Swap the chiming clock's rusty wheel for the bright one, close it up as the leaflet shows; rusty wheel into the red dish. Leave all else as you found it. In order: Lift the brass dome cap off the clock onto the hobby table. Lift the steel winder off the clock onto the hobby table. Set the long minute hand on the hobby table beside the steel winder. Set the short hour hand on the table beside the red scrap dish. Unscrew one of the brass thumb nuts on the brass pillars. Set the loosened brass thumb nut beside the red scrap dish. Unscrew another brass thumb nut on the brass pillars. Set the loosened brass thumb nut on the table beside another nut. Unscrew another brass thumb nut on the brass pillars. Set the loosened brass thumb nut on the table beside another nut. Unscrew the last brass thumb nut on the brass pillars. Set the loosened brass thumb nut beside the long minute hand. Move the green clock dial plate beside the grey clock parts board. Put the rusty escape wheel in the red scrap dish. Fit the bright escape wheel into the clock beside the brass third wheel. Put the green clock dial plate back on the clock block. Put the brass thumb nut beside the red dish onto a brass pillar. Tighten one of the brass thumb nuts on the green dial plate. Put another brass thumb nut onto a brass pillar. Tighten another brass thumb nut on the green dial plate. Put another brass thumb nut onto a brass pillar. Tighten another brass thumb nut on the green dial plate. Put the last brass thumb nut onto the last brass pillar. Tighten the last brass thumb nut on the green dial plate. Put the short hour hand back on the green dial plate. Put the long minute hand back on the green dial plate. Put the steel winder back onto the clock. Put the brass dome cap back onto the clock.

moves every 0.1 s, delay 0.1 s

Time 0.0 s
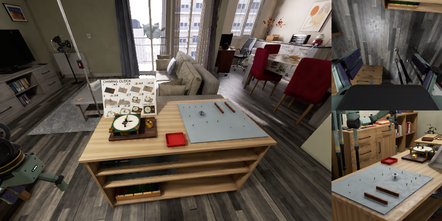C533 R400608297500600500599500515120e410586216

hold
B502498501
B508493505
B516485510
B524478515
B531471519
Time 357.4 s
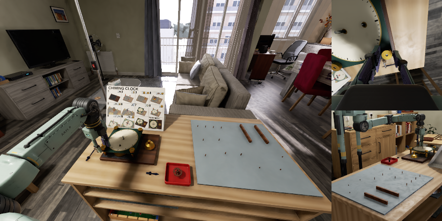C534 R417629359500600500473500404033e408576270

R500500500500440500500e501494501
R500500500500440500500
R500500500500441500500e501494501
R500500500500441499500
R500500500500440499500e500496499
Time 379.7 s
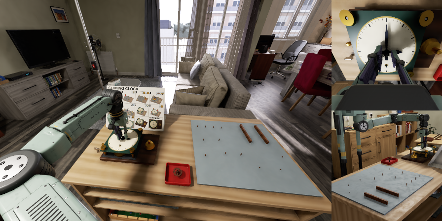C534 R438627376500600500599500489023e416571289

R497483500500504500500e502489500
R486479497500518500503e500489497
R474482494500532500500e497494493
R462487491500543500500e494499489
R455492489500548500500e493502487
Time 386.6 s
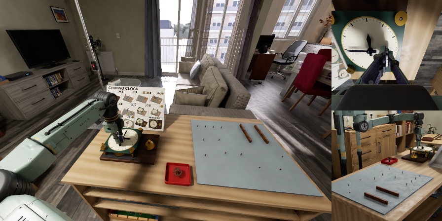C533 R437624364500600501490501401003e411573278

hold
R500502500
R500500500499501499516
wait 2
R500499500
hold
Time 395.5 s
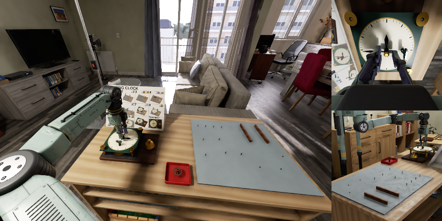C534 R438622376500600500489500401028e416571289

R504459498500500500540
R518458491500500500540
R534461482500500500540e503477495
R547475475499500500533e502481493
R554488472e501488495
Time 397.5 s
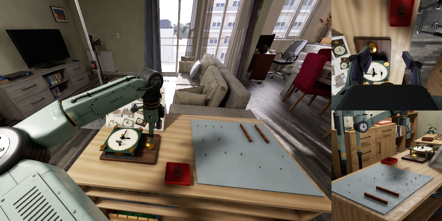C534 R486598351500600500489500401080e421553289

hold
hold
hold
hold
hold
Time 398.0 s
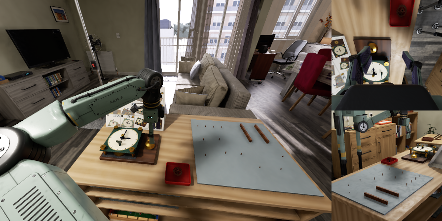C534 R486598351500600500489500401080e421553289

done
